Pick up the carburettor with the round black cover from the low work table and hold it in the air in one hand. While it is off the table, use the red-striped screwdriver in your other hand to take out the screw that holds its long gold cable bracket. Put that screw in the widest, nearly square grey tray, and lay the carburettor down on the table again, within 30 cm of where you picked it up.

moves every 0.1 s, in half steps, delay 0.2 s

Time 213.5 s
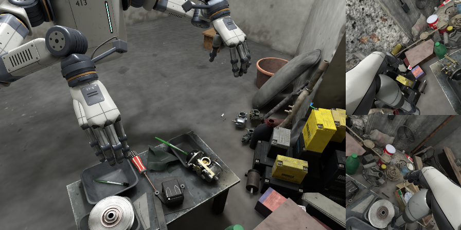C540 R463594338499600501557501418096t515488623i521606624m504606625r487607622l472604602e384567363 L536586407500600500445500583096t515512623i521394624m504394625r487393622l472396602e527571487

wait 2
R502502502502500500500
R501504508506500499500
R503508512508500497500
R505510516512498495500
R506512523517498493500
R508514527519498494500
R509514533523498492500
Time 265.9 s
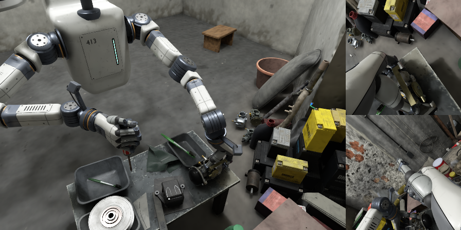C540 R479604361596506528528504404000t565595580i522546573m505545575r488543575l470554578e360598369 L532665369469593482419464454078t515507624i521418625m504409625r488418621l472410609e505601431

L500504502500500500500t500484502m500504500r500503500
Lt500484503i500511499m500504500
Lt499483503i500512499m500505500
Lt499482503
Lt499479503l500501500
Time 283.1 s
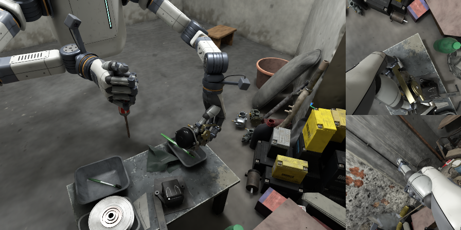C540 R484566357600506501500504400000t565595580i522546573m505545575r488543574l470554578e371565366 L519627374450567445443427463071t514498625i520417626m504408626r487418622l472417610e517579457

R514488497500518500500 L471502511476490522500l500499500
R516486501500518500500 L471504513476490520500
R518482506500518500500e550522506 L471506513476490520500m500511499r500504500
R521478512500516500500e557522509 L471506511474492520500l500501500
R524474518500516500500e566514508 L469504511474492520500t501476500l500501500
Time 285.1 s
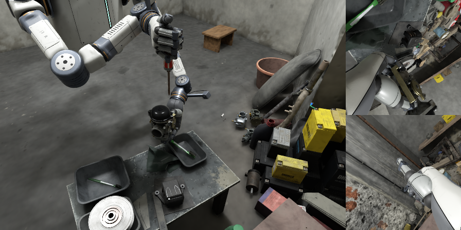C540 R510553382592506460460504408000t565595580i522546573m505545575r488543574l470554578e428574384 L490630384465469412508405530070t515497625i520417626m504408627r487417622l472417610e490602497

R502544504e493518507
R498530500
R498510500500500502500
hold
hold
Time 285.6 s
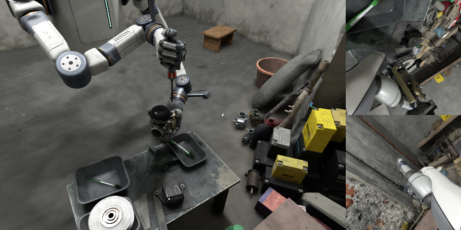C540 R511562385591506459459503409000t565595580i522546573m505545575r488543574l470554578e429576386 L490630384464469412508405530070t515497625i520417626m504408627r487417622l473418610e491602497

hold
hold
hold
hold
hold
hold
Lt500476500
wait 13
Li501521497
R500504500 L500498498498500500500
R498514498
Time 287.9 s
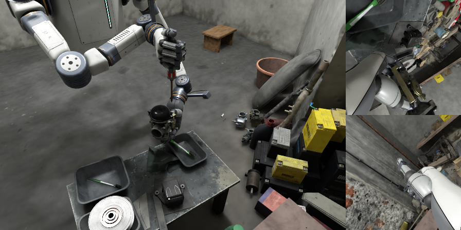C540 R511562385591506459459503409000t565595580i522546573m505545575r488543574l470554578e429576386 L490630384464469412508405530070t515497625i520417626m504408627r487417622l473418610e491602497

R496522496 L502498498498500498500i500520497
R496524496 L502498500498500498500
R498522496 L502498498496500498500
R498522496 L500500498496500498500
R498518498 L500498498498500498500t501476500
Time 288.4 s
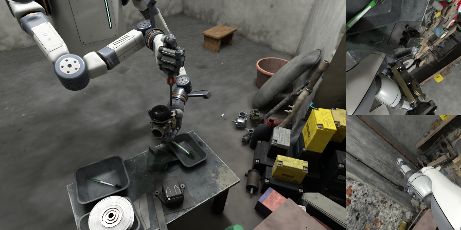C540 R510566384591506459459503409000t565595580i522546573m505545575r488543574l470554578e427578387 L490630384464468412506405532070t515497625i521417626m504408627r487417622l473418610e490602497

L500498500
R500502500
hold
hold
hold
hold
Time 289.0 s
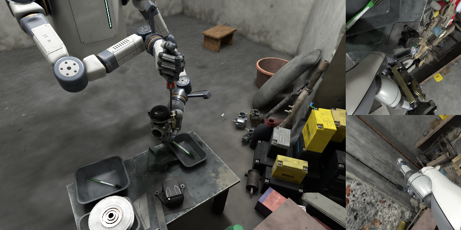C540 R510569383591506459459503409000t565595580i522546573m505545575r488543574l470554578e426580387 L490630384463468413505406533070t515497625i521417626m504408627r487417622l473418610e489603496

hold
hold
Lr501504500
Li499520497
hold
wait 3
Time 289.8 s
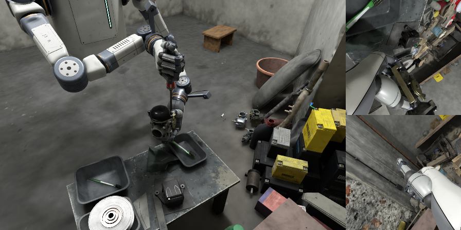C540 R510569383591506459459503409000t565595580i522546573m505545575r488543574l470554578e426580387 L490630384463468413505406533070t515497625i520417626m504408627r488417622l473418610e489603496

hold
hold
hold
hold
hold
Lr500504500
hold
hold
hold
Lm499511499
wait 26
Lm500511499
hold
hold
R500508498
R500518496e496502498
R500520496e496502498
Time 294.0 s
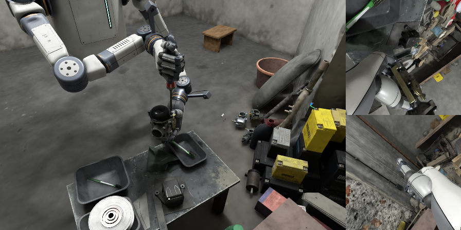C540 R510570383591506459459503409000t565595580i522546573m505545575r488543574l470554578e426580387 L490630384463468413505406533070t515497625i520417626m504408627r487417622l473418610e489603496

R502514498e498502500
R500508498
R500504500
hold
hold
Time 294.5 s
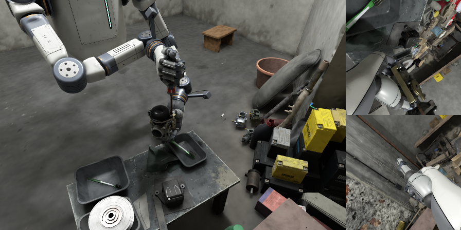C540 R510573383591506459459503409000t565595580i522546573m505545575r488543574l470554578e425581387 L490630384463468413505406533070t515497625i520417626m504408627r487417622l473418610e489603496

R500498500
hold
hold
hold
hold
hold
Lr500504500
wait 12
R500504500 Lt500476500
R500508500
R500508500
R500506500
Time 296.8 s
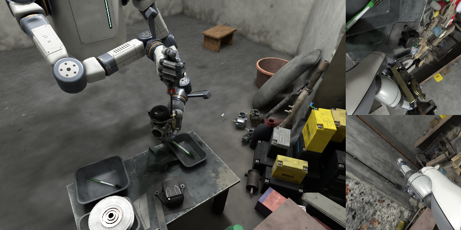C540 R511574383591506459459503409000t565595580i522546573m505545575r488543574l470554578e425581387 L490630384463468413505406533070t515497625i520417626m504408627r487417622l473418610e489603496

hold
Lm500512499
R498502500 Lt501476500
hold
hold
hold
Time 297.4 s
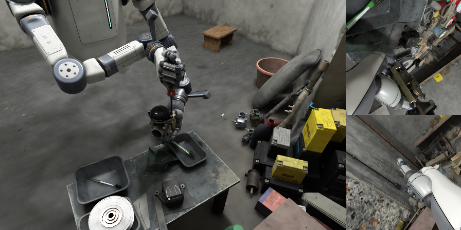C540 R510575383591506459459503409000t565595580i522546573m505545575r488543574l470554578e425581387 L490631384463468413505406533070t514497625i520416626m504407627r487417622l473418610e489603496

hold
Lr500504500
hold
hold
Ri501500497
hold
hold
Ri500500497
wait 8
Lr501504500
R500504500 L500496500500500498500
R500510500 L500498498498500496500
R500516502500498500500r500499498 L500498498497500494500
R500516504500492500500 L502496498497502494500
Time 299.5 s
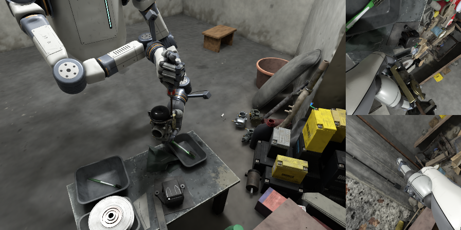C540 R510575383591507459459503409000t565595580i522546573m505545575r488543574l470554578e425581387 L490630384463468413504406533070t515496625i520416625m504407627r487416622l473418610e489603497

R501512506500488500500e480514496 L502492496499504494500i501523498r501504500
R501512508500486498500r500500497e476518498 L503492494499504494500r501504499
R499514506500488498500e478514498 L500492496499504494500t500479500i501526497m499516498r501505499l500496499
Lr501505500
Rm500500496 Lt501477500i500523498m499513498r501504499l500501500
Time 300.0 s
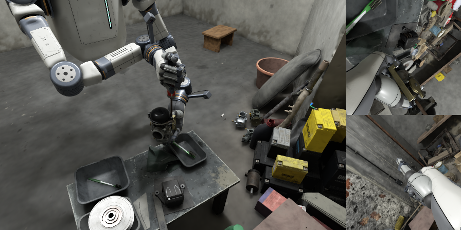C540 R511577384594507466466503406000t566595580i522546573m505545575r488543574l470554578e422584386 L490631384460468414500406535069t515493626i520413626m505405627r487414623l473417610e489603496

hold
Lt502477499m499514498r501503499
R500510502500496498500 Li501525497m499516498r501505500
R500512504500492498500 L502492496500504496500t501479499
R499514506500488498500 L504492496501506494500
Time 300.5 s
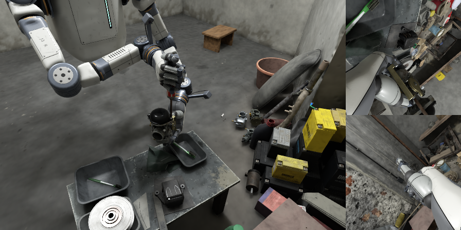C540 R511577384595507469468503405000t566595580i522546573m505545575r488543574l470554578e420584386 L490631384459468415499407536069t514491626i520411625m505403626r487412622l472416609e489603495

R499516508502484498500 L504492496499506494500t501479499i501525498m499515499r501504500
R499518508502484498500 L502492496499506494500
R499520508502484498500 L501490494500506496500
R497520508500484498500 L501490494500506496500
R497520508502484498500 L501490494500508496500
